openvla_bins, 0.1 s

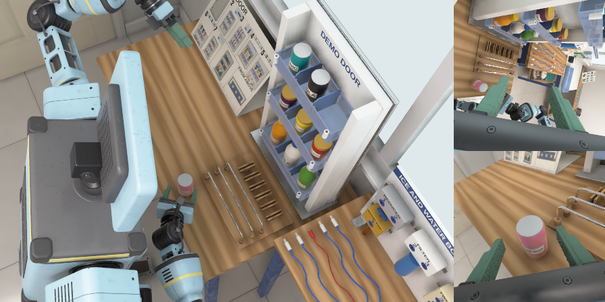R -147 130 1712, 13 -58 80, 99 17 -4, 75. L -118 -304 1472, 60 72 35, 31 19 -93, 59. Base. Camera 1712, 4 -43 -90

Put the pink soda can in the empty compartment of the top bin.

129 125 134 128 128 128 174 128 128 128 128 128 128 138 128 128 128
